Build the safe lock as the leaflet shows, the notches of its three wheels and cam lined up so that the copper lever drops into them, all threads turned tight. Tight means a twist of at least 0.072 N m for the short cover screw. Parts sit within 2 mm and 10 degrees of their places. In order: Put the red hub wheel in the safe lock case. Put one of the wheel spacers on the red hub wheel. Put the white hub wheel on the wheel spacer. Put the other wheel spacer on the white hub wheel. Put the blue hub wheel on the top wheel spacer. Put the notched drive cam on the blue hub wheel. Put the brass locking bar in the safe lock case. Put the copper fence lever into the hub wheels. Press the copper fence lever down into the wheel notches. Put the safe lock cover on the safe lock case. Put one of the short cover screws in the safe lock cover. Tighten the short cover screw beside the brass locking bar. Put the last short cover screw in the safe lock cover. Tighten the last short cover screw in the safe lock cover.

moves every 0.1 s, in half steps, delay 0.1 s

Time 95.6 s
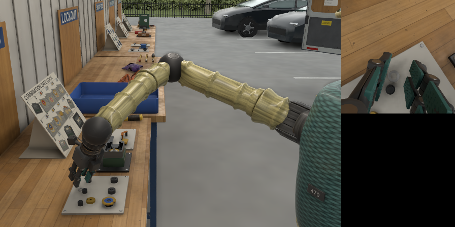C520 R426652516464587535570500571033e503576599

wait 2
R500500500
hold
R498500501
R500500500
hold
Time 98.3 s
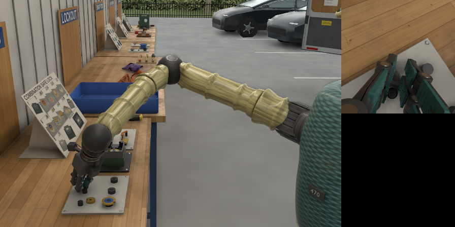C520 R425658515464587535570500571017e502578598

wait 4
R502502499
hold
hold
R501502502
R497502503
R496502506
R494502507
R493502509502492499500
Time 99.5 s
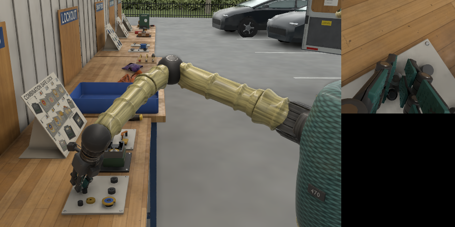C520 R425658516464587535570501571017e502579598

R492502508502478499500
R492502506500468500500
R493502503500464500500
R492502501500464500500
R492502501500466500500
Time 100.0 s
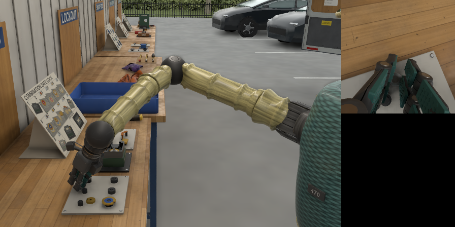C520 R423658517457587525551500586017e505580604

R492502501501464502500
R490502502501464502500
R490500502500466500500
R492500501500466500500
R493502499500464500500
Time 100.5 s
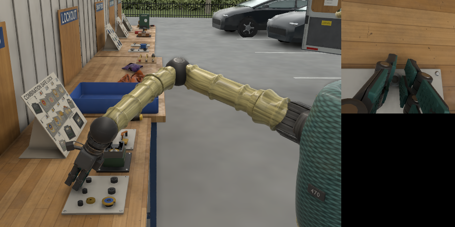C520 R420658518451587510520500598017e510583612

R493502499500464500500
R491502499500472500500
R491500499
R491500499
R494500501
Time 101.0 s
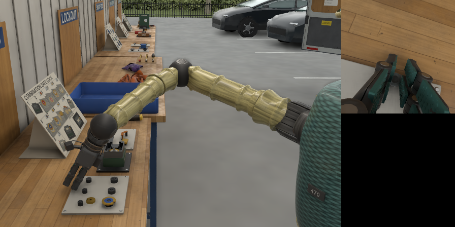C520 R418658518450587499498500600017e513586617

R496502500
R497500499
hold
hold
R499500498
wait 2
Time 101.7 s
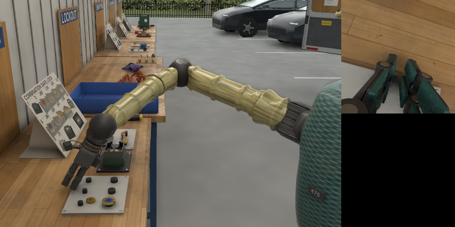C520 R418658518450587499498500600017e513586616

R497500499
hold
R495500498
hold
R497500499
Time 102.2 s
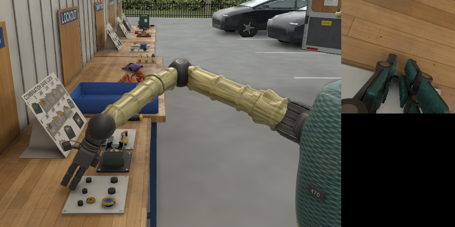C520 R417658518450587499498500600017e512586616

hold
R500498500
R499494498501500502512
R490490498
R484488498
R488492498
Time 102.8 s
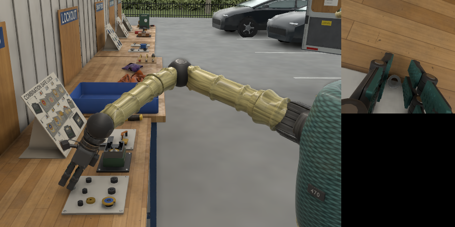C520 R415657518450586499498500600029e512585615

hold
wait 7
R502498499
hold
hold
R500504500500500509500
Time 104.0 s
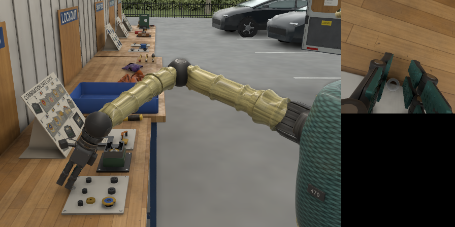C520 R414656518450586499498500600029e512585615

R500508500500500520500
R502510499500500520500
R503506497499498513500
R503506497
R502504499499500503500
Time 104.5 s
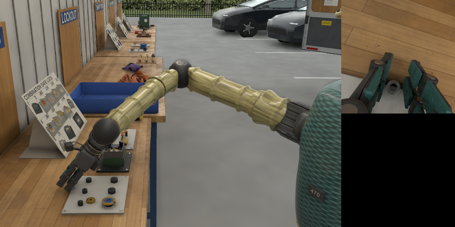C520 R414658518439579498497500600029e513587617

hold
R501500502
R500498500
R501498497500500500489
hold
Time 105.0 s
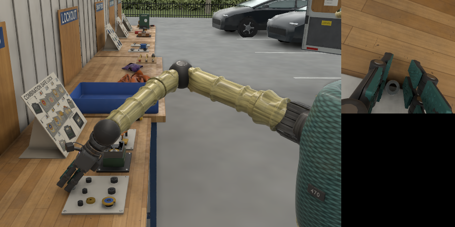C520 R414659518439579498497500600029e514588618

hold
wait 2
R502500499500500500494
hold
hold
R500476500
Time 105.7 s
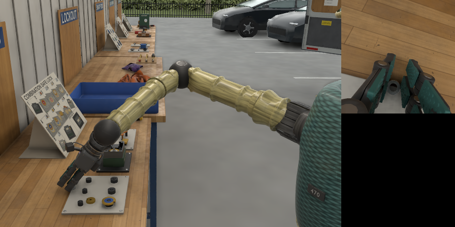C520 R414659518438579498497500600022e513588618

R500450500
R502428499
R505418502502500499500
R516420521
R528432545504500498500
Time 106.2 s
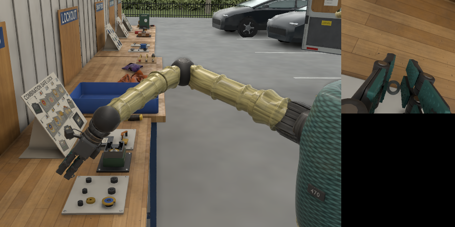C520 R414645518439579498497500600022e516585619

R543458569505498496500
R551482583507498495500
R555494587507498495500
R556498589507498495500
R558498588505498496500
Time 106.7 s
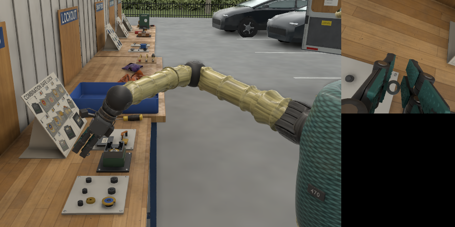C520 R426635537441581500495496600022e530591635

R558500588505498496500
R555504587506498493500
R550510581506498493500
R535524557505498496500
R519532529504500498500
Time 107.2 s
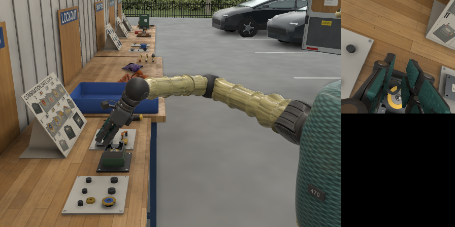C520 R441635561444583502492492599022e550609649

R507526510504500498500
R503510501
hold
hold
hold
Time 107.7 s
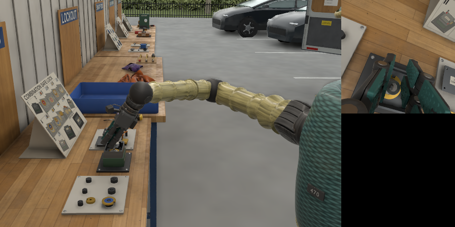C520 R443640565445584503492490599022e553613651

R500500496
hold
R500502500
R502508499
R502514499
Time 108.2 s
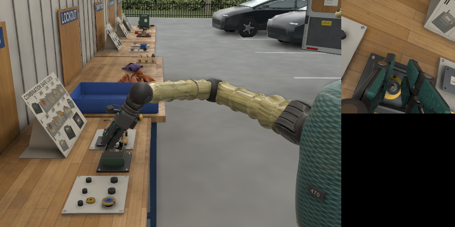C520 R443641565445584503492491599022e553613651

R502514499
R502510499
hold
R501502497
hold
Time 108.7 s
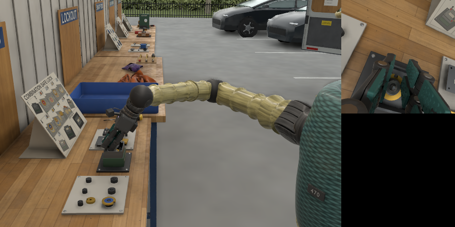C520 R443644565445584503492491599022e554614651

hold
R500498500
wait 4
R502498499
hold
hold
hold
R501498497500500500510
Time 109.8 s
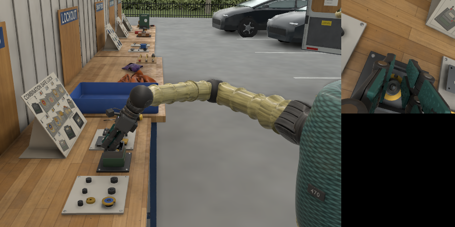C520 R443644565445584503492491599022e554614651

R501498497500500500505
hold
hold
hold
hold
R501474493503496501500
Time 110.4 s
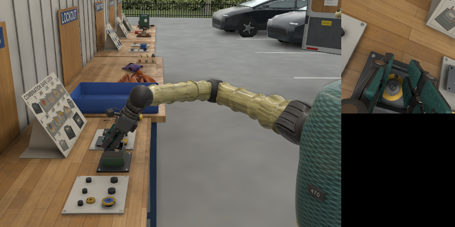C520 R443644564445584503492491599027e554614651

R503454481506488499511
R507456447517468495500
R513468414529450492522
R514480396534440492500
R515490393534436492508
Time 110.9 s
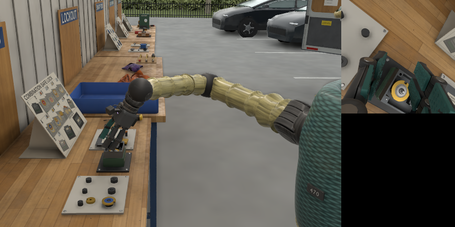C520 R445635551448585501464476590049e546606647

R517494393533434490500
R515496393529436487504
R513500394528438484500
R513504399525440483500
R513506399520440481500
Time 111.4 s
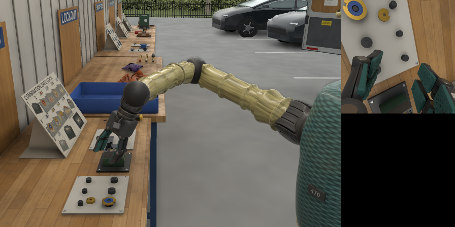C520 R449634522458591498418463543060e529587633

R513504399516442478500
R515510404515444474500
R514522416512446473500
R510544437511454471500
R508560462509462470500
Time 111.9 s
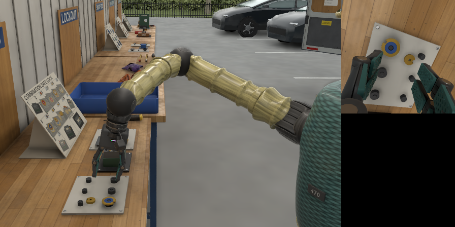C520 R452639497481598497402481489060e512573611

R504562483506472473500
R503550497505484481500
R502528499502492490500
R502510499
R502502499500500500500
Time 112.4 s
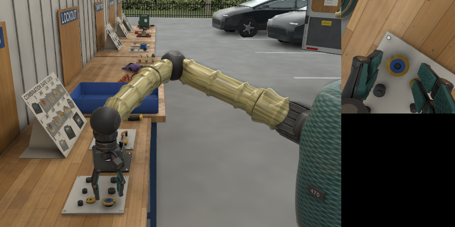C520 R453651493500600500405500470060e505575601

hold
hold
R501512502500502500494
R501522502500506500491
R501524502
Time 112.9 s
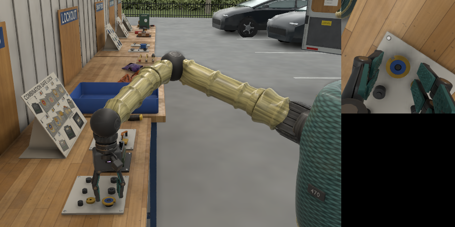C520 R453652493500600500404500470058e504575601

R500520500500502500500e499492494
R500514500500502500500e501484491
R501506497e501484493
hold
hold
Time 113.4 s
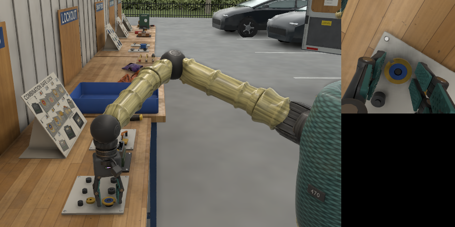C520 R453658494500600500404500473051e504574599

R499500498
R499500498500500500486
hold
R502498499
hold
hold
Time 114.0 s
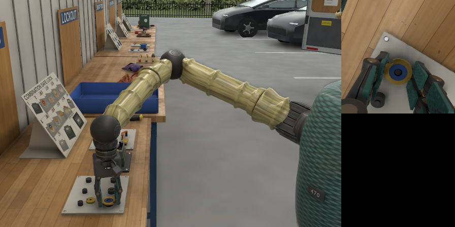C520 R453658494500600500404500473042e504574599

R501498497500500500493
R500498500500500500504
R500500500
hold
hold
hold
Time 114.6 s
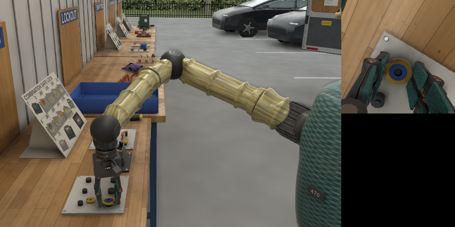C520 R453658494500600500404500473042e504574599

R502476499
R502450499
R501428502500502500500
R501422508502508499500
R497426529502530499500
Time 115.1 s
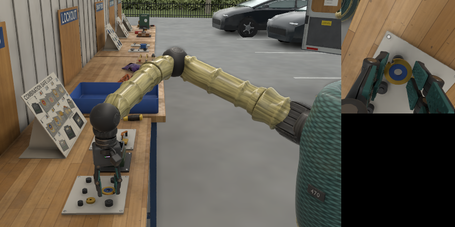C520 R453646494500600500403500475042e506571600

R496440552500552500500
R495466565500564500500e533496547
R496486571500570500500e533504547
R496496571502570499500e534512548
R495498574502572499500e534518548
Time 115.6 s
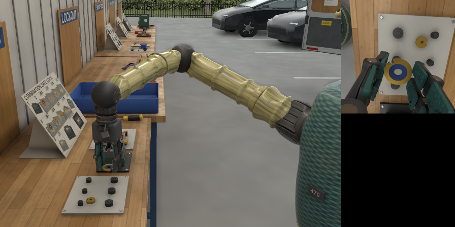C520 R452636510500600499404500528042e514569611

R494498572503570501500
R496498571503570501500e530536548
R497498573500572500500e530550550
R495500574500572500500
R495498574502572499500
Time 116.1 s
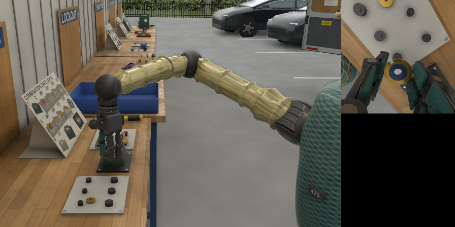C520 R450635530500600499443501582042e523578625

R496496571503572501500
R496496571503572501500
R495498570502570499500
R493500570500570500500
R495502570501572502500e529548531
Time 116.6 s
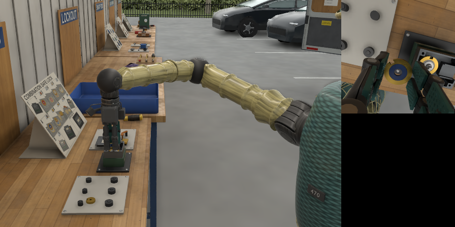C520 R448635551500600500508500600042e532587635

R497504564503572501500
R498514555502568499500
R498522536502558499500
R501526517502546499500
R502518504501528502500
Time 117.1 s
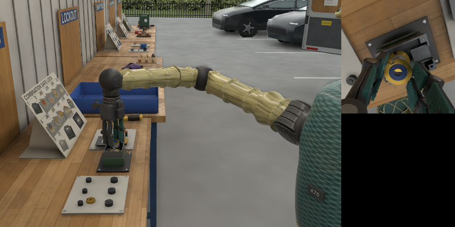C520 R447639565501600500564500576042e538597642

R501508497501512502500
hold
hold
R502496495
hold
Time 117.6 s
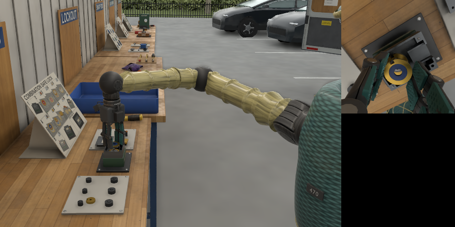C520 R447641566500600500571500570042e539597642

R502498495
R502498495
hold
hold
hold
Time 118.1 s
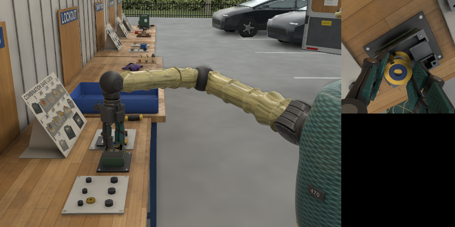C520 R448641565500600500571500570042e539597642

R501508502500498500500
R500512500500496500500
R501510497500496500500
R501504497
R503502497
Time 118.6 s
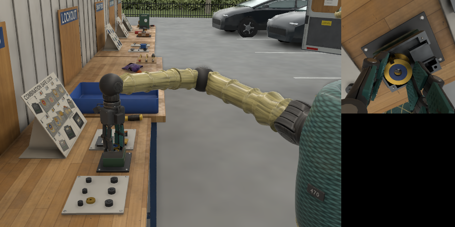C520 R447643565500600500569500572042e539598642

hold
hold
hold
hold
hold
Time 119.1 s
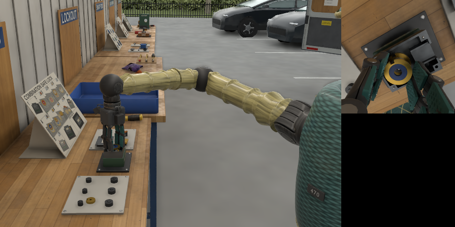C520 R448644565500600500569500572042e539598642

R500500500
hold
R500500500
R499500503
hold
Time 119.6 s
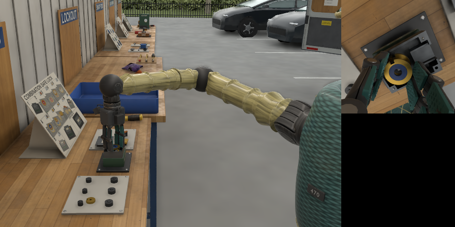C520 R447644565500600500569500572042e539598642

R502500499
hold
hold
R499498498
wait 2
R502496499
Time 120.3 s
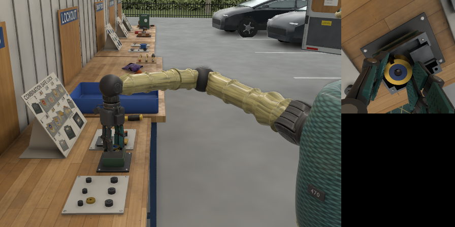C520 R447644565500600500569500572042e539598642

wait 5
R501498497
hold
hold
hold
R502498499
hold
hold
R502498499
hold
hold
R502498499500500500510
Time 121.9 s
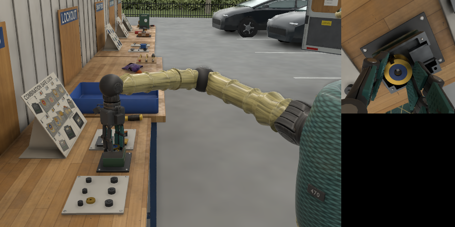C520 R447644565500600500569500572042e539598642

R500498500500500500505
hold
R501500497
hold
hold
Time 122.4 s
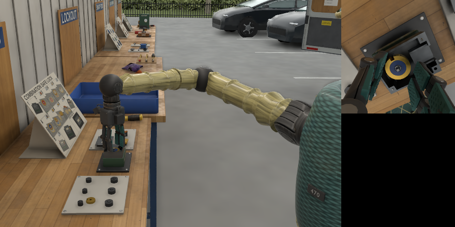C520 R447644565500600500569500572047e539598642

hold
R499474492500496504500
R498452479500490509500
R495454452502478519500
R491472428504464529500
R488484418506458534500
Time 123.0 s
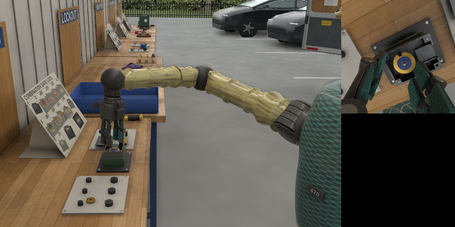C520 R446637561493600500563505578047e538596641

R490488415509458535500
R487492410512456532500
R485496400513454529500
R484500393515452520500
R484502393517450508500
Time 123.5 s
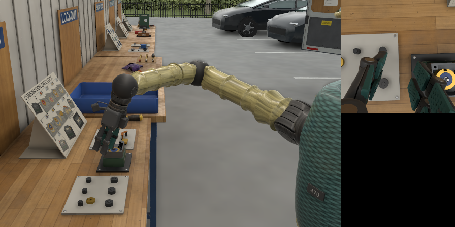C520 R443634537463593500523510597047e532589636

R484506392514450492500
R484510392513452479500
R488518396512454473500
R489530404509456470500
R494552435508466468500
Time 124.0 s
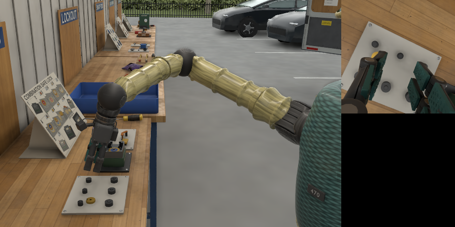C520 R439636507473596497478497597047e514573613

R496570467507474471500
R499568487505482476500
R501552497503490481500
R502528499502496488500
R502512499
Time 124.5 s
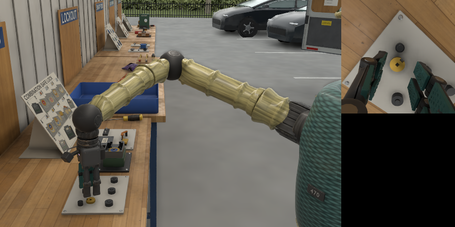C520 R438652498498600500456499590047e503574598

R502502499
hold
R501500502
hold
hold
